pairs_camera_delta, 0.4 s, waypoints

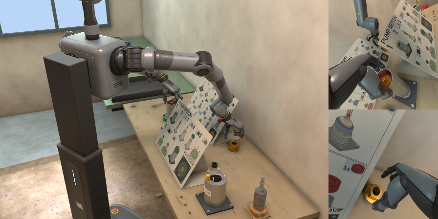R 386 150 1790, 2 88 47, 100 0 -4, 50, tips 17 1 124, 28 91 125, 6 44 75, -13 40 66. L 44 -41 1912, 2 88 48, -89 -20 40, 57, tips 17 -9 124, 27 -83 125, 6 -84 125, -13 -40 59. Base. Camera 1857, -2 -88 -48

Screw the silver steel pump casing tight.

R: position x=+1 y=+1 z=+0 rotation rx=+0.0 ry=+0.0 rz=+0.1 grip=-1 thumb thumb_x=+0 thumb_y=+0 thumb_z=+0 index index_x=+0 index_y=-1 index_z=+0 middle middle_x=+0 middle_y=+0 middle_z=+0 ring ring_x=+0 ring_y=+0 ring_z=-1 | L: position x=+1 y=-2 z=+2 rotation rx=+1.0 ry=+38.1 rz=+20.6 grip=-14 thumb thumb_x=+0 thumb_y=-19 thumb_z=-2 index index_x=-1 index_y=+9 index_z=-1 middle middle_x=+0 middle_y=+9 middle_z=-2 ring ring_x=+0 ring_y=-1 ring_z=-1 | base forward=+0 left=+0 turn_left=+0.0
